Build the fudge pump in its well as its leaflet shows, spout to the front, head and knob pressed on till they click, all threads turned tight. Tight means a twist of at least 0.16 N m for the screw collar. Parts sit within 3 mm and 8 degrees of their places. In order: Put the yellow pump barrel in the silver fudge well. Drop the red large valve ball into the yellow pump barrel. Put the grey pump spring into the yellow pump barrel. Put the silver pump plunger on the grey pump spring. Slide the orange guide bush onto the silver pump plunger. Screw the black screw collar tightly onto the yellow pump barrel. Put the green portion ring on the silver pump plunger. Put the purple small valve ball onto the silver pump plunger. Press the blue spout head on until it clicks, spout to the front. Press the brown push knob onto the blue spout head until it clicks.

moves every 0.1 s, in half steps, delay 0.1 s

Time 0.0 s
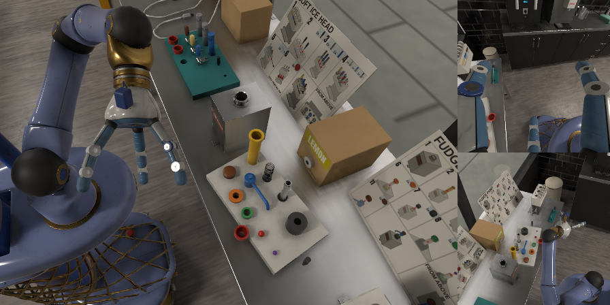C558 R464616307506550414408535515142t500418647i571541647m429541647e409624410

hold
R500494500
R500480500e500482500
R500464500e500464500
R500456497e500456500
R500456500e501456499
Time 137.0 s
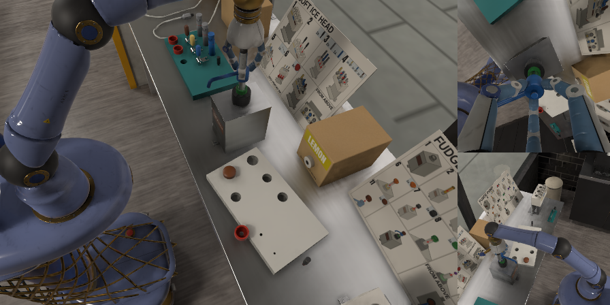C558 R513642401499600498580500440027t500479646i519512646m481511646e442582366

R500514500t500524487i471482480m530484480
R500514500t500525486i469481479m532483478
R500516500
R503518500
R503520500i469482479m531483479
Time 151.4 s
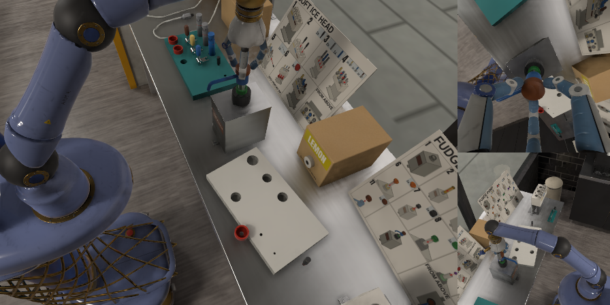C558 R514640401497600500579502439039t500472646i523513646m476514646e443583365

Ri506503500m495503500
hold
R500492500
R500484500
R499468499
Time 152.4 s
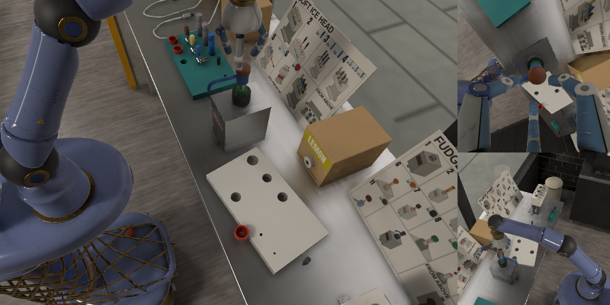C558 R510628399504600504579499439056t500464646i531518646m469518646e435576360

R458490477515500473500
R460494476516500471500
R460494476516500471500
R458494477516500471500
R460494478516500471500
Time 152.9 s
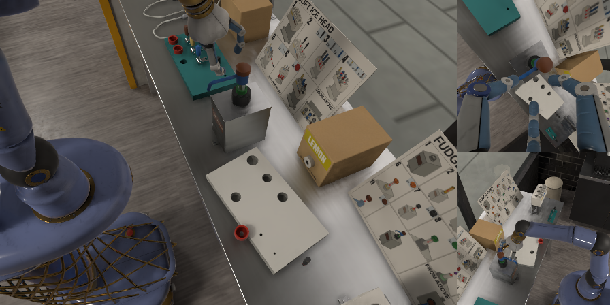C558 R499625392531593519577487438056t500464646i531518646m469518646e409563342

R461494477516500471500
R461494477516500471500
R461496477515500473500
R463496478513500474500
R466496481512500476500
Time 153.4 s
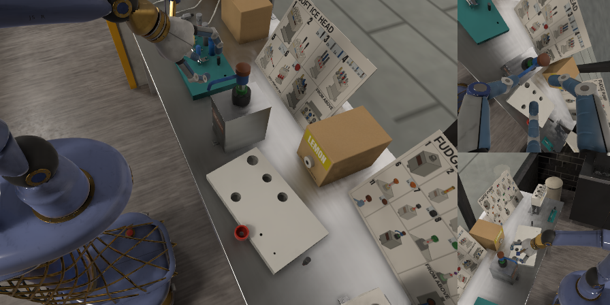C558 R489623387555577532572475435056t500464646i531518646m469518646e386562324

R474498487509500481500
R486500492507500490500
R494500497504500496500
R499500499
hold
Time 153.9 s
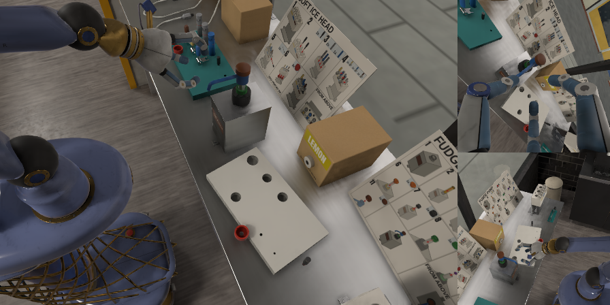C558 R483623384566564538568470433056t500464646i531518646m469518646e375566317

R500500500
hold
hold
hold
hold
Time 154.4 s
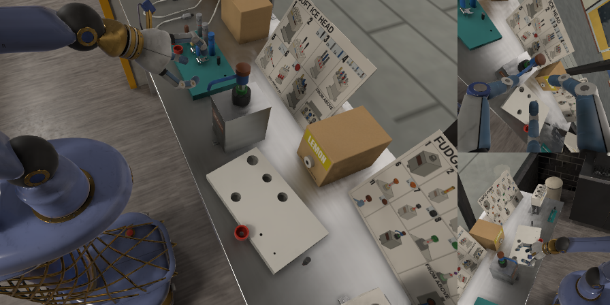C558 R483623384566564538568470433056t500464646i531518646m469518646e375566317

hold
hold
hold
hold
hold
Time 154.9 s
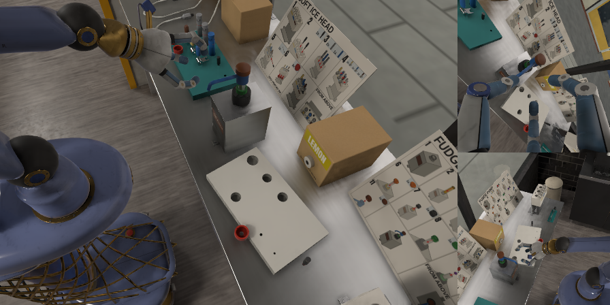C558 R483623384566564538568470433056t500464646i531518646m469518646e375566317

done
